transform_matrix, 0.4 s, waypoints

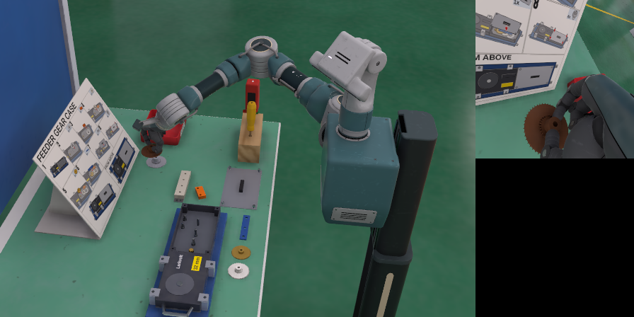R 609 -269 104, 1 0 -100, 66 -75 1, 5, tips 18 32 106, 19 60 108, 6 45 63, -10 43 56, -22 42 51. Base. Camera 220 1228 1236, 7 -79 -60, -99 -11 3
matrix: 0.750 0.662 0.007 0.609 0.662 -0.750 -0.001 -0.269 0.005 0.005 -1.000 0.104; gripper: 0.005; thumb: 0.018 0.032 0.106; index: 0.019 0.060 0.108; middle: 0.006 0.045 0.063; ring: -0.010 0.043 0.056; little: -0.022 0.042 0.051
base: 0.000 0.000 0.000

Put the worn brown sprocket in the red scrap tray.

matrix: 0.953 0.304 0.010 0.592 0.304 -0.953 -0.004 -0.415 0.008 0.006 -1.000 0.128; gripper: 0.000; thumb: 0.018 0.038 0.103; index: 0.020 0.051 0.104; ring: -0.010 0.043 0.055
